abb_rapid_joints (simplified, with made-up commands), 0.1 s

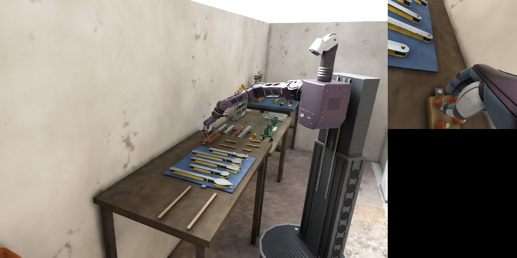R joints 58 76 -79 80 94 -33 -12, 496 -436 890, -1 0 -100, 98 19 0, 19, tips 13 24 104, 20 55 105, 5 55 105, -8 34 55, -18 33 50. Torso joints 704. Base. Camera 922 1104 1462, -20 -93 -32, -98 20 1
MoveAbsJ [58.1,75.9,-79.0,80.0,93.6,-32.7,-12.0], v10, fine, tool0;
g_MoveTo 18.7;
Set_thumb [12.8,23.9,104.3];
Set_index [19.6,55.2,104.9];
Set_middle [5.3,55.2,105.1];
Set_ring [-8.2,34.0,55.4];
Set_little [-17.8,32.9,50.2];
Set_torso [703.9];
Set_base [0.0,0.0,0.0];

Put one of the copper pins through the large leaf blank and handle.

MoveAbsJ [57.7,75.6,-79.0,79.7,93.7,-32.3,-12.2], v20, fine, tool0;
g_MoveTo 19.0;
Set_thumb [12.9,23.8,104.4];
Set_index [19.6,55.4,105.0];
Set_middle [5.5,55.5,105.5];
Set_ring [-8.2,34.0,55.1];
Set_little [-17.2,32.5,50.5];
